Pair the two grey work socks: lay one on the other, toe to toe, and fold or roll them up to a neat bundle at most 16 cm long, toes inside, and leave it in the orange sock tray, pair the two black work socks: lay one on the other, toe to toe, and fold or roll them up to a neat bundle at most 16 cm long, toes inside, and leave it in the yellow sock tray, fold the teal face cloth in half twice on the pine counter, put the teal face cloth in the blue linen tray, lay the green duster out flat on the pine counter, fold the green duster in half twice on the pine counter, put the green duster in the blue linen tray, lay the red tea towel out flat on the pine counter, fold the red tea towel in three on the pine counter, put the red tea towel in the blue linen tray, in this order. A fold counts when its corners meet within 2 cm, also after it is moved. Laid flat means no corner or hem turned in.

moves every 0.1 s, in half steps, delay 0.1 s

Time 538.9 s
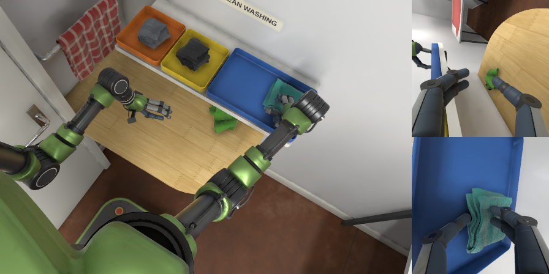C569 R596728370499572569517432571033t500474646i512524647m488525647e540697285 L494751366585550486451587508040t500529645i512472647m488472646e404720302

R498496490502484491500
R499492486503482490500
R497488485503486493500
R496484486504492495500
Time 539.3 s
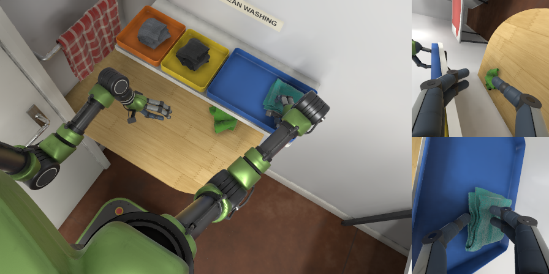C569 R596727368497572570509431572033t500474646i512524647m488525647e540698284 L494751366585550486451587508040t500529645i512472647m488472646e404720302

R497480487
R496478489504502498500
R496476489507508501500
R495478491509514502500
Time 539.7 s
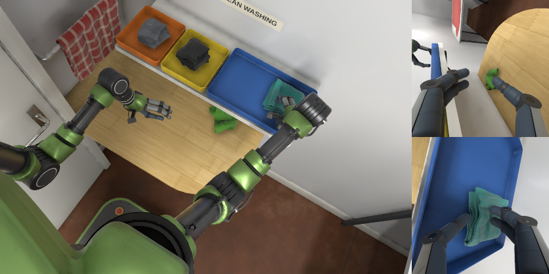C569 R596724366498570571508429570033t500474646i512524647m488525647e539699282 L494751366585550486451587508040t500529645i512472647m488472646e404720302

R492478491509516505500
R491478492509518505500
R489478494510518503500
R488478496510518503500
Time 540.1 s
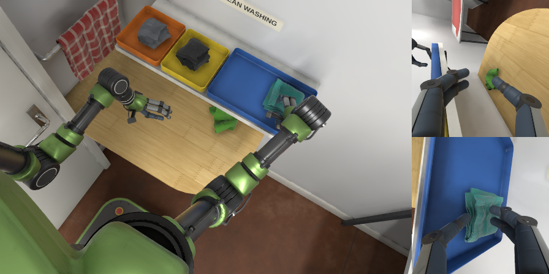C569 R596721366502567574515426566033t500474646i512524647m488525647e538701281 L494751366585550486451587508040t500529645i512472647m488472646e404720302

R488478496510518503500
R486478499512518504500
R484480497509518505500
R487484500507514503500
